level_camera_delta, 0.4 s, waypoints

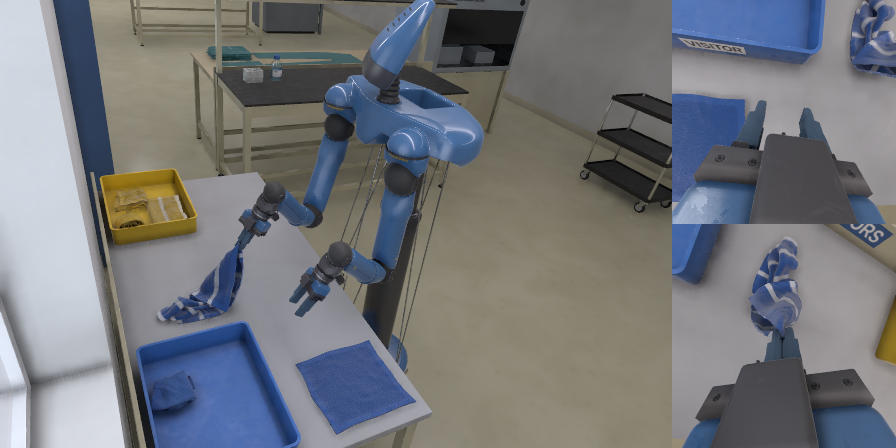R -221 1010 1391, -46 85 -23, -80 -29 52, 5. L -7 1055 1159, -51 85 -16, -37 -5 93, 50. Base. Camera 2045, 6 54 84, 99 -11 0

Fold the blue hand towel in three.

R509469512511476519498 L500500500 B500500500
